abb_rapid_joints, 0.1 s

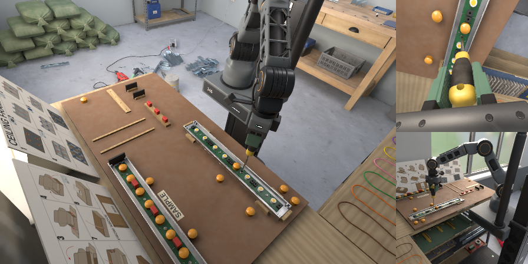R joints -47 27 91 0 62 108, 394 356 205, 0 0 -100, -88 -48 0, 31. Torso joints 540. Base. Camera 850 581 680, -50 -50 -71, -77 64 9
MoveAbsJ [-46.8,26.8,91.0,0.0,62.0,108.1], vmax, fine, tool0;
g_MoveTo 30.8;
Set_torso [540.2];
Set_base [0.0,0.0,0.0];

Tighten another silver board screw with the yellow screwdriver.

MoveAbsJ [-46.8,26.7,91.1,0.1,62.0,100.1], vmax, fine, tool0;
g_MoveTo 21.5;
